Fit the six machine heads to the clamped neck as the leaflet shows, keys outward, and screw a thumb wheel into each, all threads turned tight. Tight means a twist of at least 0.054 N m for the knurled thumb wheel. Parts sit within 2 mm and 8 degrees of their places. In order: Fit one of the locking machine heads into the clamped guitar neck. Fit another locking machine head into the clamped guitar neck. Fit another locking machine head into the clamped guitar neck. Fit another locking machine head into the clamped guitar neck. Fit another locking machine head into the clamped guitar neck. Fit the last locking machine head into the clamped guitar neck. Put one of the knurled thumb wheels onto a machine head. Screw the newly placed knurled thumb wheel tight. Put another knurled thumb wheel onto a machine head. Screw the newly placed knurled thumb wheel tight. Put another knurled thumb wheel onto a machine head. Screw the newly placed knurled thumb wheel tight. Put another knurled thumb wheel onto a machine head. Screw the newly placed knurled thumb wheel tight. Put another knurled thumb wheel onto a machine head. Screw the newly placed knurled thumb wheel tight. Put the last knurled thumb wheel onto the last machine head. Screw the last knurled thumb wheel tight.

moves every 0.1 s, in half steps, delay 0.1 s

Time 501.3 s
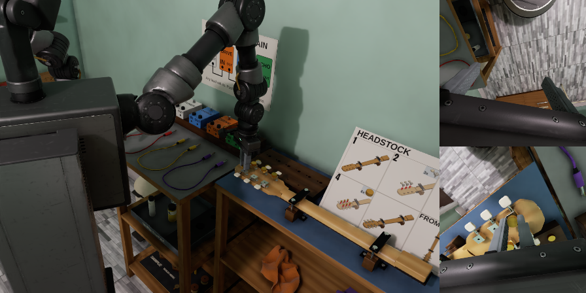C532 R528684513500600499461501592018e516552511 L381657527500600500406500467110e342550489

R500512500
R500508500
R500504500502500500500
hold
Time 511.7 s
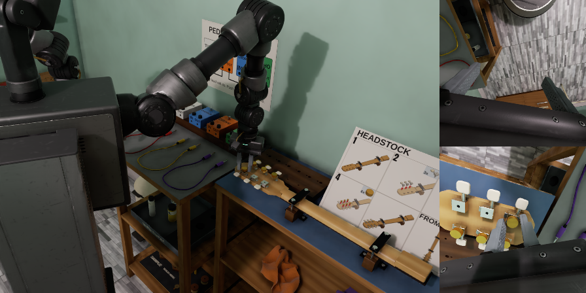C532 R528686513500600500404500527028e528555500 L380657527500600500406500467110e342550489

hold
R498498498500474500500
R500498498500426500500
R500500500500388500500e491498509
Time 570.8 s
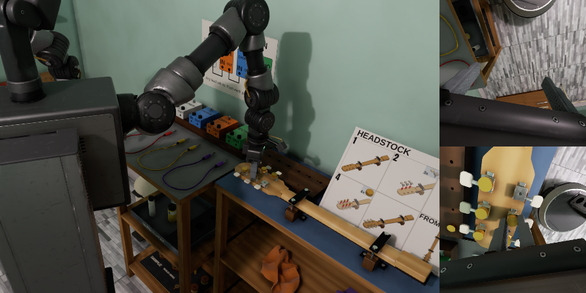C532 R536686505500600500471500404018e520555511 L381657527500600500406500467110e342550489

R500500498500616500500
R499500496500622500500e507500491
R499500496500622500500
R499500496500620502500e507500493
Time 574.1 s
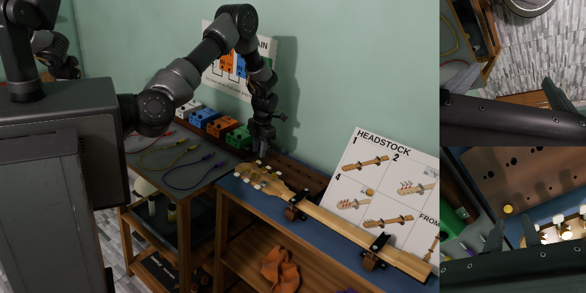C532 R543688540500600499560500420031e514562521 L381657527500600500406500467110e342550489

R503530510502476500500e518526501
R501522504e514520500
R500512500e506510501
Re502504500
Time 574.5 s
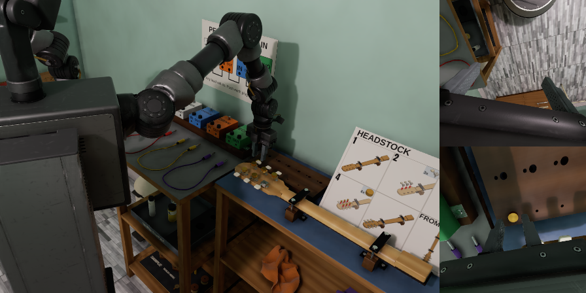C532 R544693543500600500572500430031e517568522 L381657527500600500406500467110e342550489

hold
hold
R498508500
R498516500
R500522500
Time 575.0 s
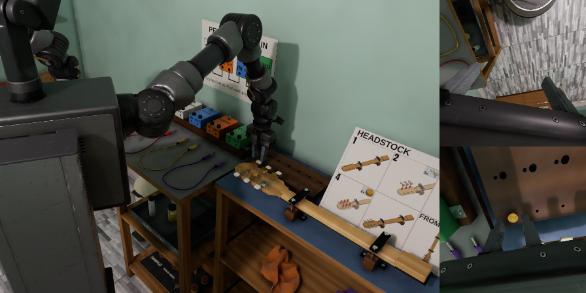C532 R543694543500600500572500430031e517569522 L380657527500600500406500467110e342550489

R500520500
R500514498
hold
hold
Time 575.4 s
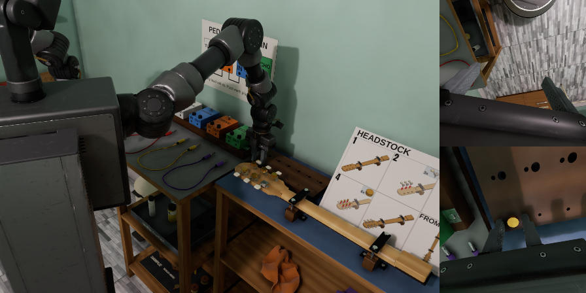C532 R543698543500600500572500430031e519572523 L381657527500600500406500467110e342550489

R500498500500500500469
hold
hold
hold
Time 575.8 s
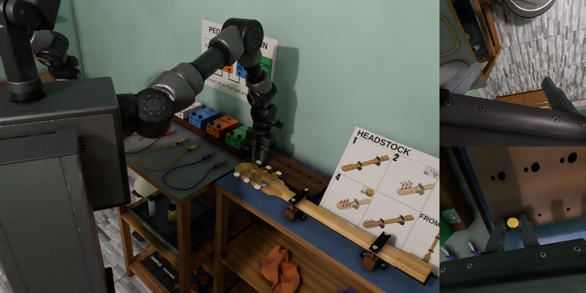C532 R543698543500600500572500430019e519572523 L381657527500600500406500467110e342550489

hold
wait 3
R498492500
R498480498500496500500
R499460494500482500500
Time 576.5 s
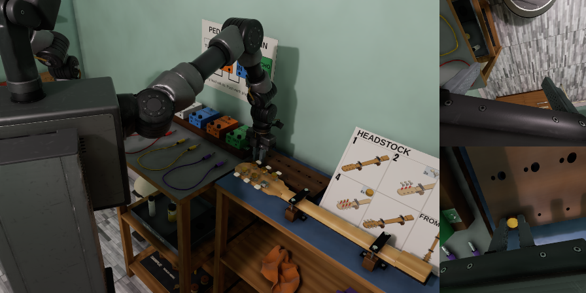C532 R543697543500600500572500430018e519572523 L381657527500600500406500467110e342550489

R500444486500462500500
R500434476500432500500
R499430465500408500500e472440484
R501438452500392500500e476446482
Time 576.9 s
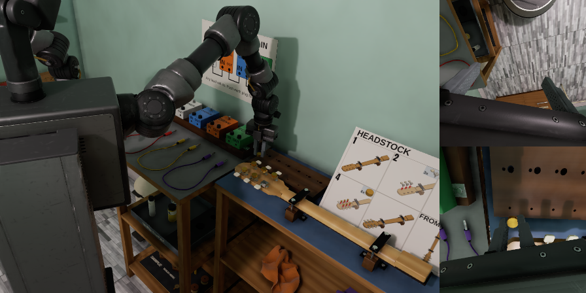C532 R543686539500600500591500459018e515563521 L381657527500600500406500467110e342550489

R501452439498384500500
R503474428498382500500
R502490417500382500500
R503498413500384500500e500498500
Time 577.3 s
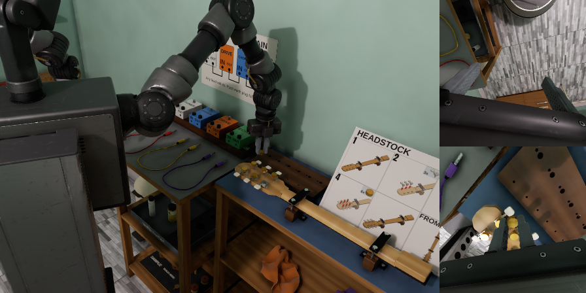C532 R544678526500600500593500537018e510554519 L380657527500600500406500467110e342550489

R501498413500384500500e502502500
R501496411498380500500e506504499
R501496413498384502500e515506492
R501500423498396502500e520510491
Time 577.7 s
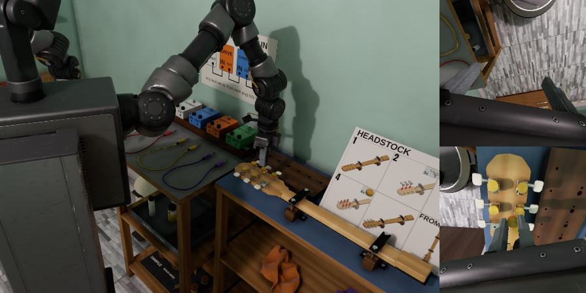C532 R544677509501600500536500593018e511554518 L381657527500600500406500467110e342550489

R501510436500414500500e523516493
R502520458500442500500
R501528478500470500500
R499526492
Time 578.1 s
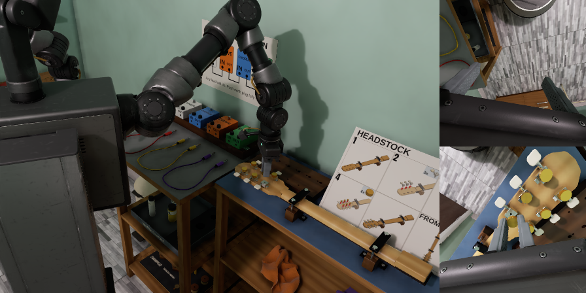C532 R544680497500600500485500599018e515557517 L381657527500600500406500467110e342550489

R498520498
hold
R500502500
R500500500500498500500
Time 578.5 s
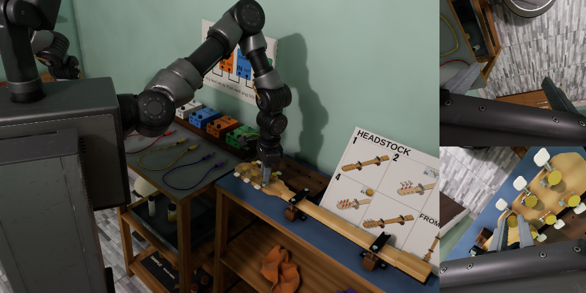C532 R544683497500600500483500599018e518560517 L381657527500600500406500467110e342550489

hold
hold
R500500498
R500504498
R502508498
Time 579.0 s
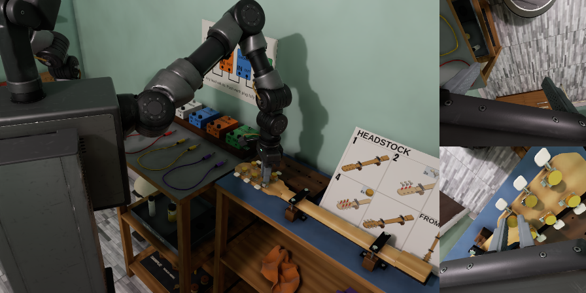C532 R544683497500600500482500598018e518560517 L381657527500600500406500467110e342550489

R502512500
R500510500
R500508500
hold
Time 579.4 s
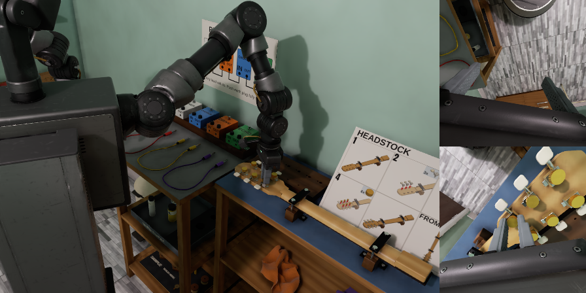C532 R544686497500600500482500598018e519562517 L381657527500600500406500467110e342550489

hold
hold
hold
R500502500500550500505
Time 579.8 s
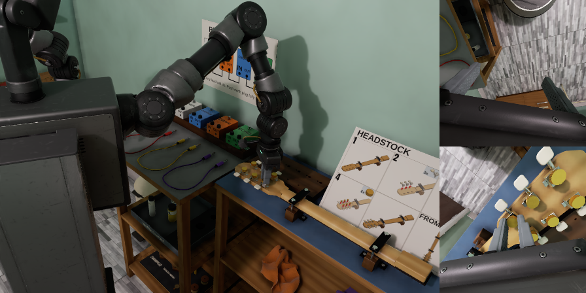C532 R544686497500600500482500598018e519562517 L380657527500600500406500467110e342550489

R500504500500600500500e505498495
R500504500500626500500
R500502500500630500500
R500502500500630500500e510494485
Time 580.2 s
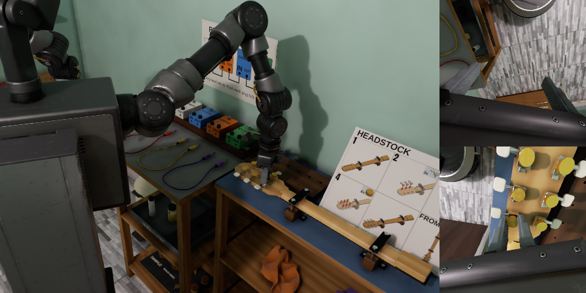C532 R544686497500600500546500589018e520561515 L380657527500600500406500467110e342550489

R500502498500628500500
R500502498500628500500e508496489
R500502498500630500500
R500502500500630500500
